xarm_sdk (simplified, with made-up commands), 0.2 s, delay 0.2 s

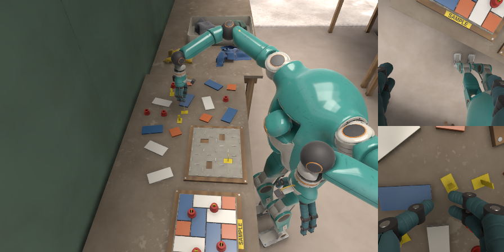R 430 -469 88, -1 10 -100, 63 78 7, 20, tips 0 -19 145, 12 18 147, -12 18 146. L 322 346 285, 0 0 -100, 0 -100 0, 126, tips 0 75 145, 12 -74 147, -12 -74 147. Base. Camera 677 599 995, -17 -67 -72, -95 29 -5
right.set_servo_cartesian([429.7, -468.6, 87.6, 176.1, -4.0, 141.3])
right.set_gripper_position(132)
right.move_thumb(0.0, -18.7, 145.0)
right.move_index(11.5, 18.0, 146.5)
right.move_middle(-11.5, 17.8, 146.4)
left.set_servo_cartesian([321.6, 345.9, 285.0, -179.9, 0.1, 0.0])
left.set_gripper_position(850)
left.move_thumb(0.0, 75.1, 145.4)
left.move_index(11.5, -74.0, 146.6)
left.move_middle(-11.5, -74.0, 146.6)
base.move(0.0, 0.0, 0.0)

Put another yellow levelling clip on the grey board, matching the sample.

right.set_servo_cartesian([448.8, -565.2, 86.7, 176.4, -3.7, 128.4])
right.set_gripper_position(133)
right.move_thumb(0.0, -18.8, 145.0)
right.move_index(11.5, 18.1, 146.5)
right.move_middle(-11.5, 17.5, 146.3)
left.set_servo_cartesian([321.8, 345.7, 284.9, -179.9, 0.1, -0.1])
base.move(0.0, 0.1, 0.0)
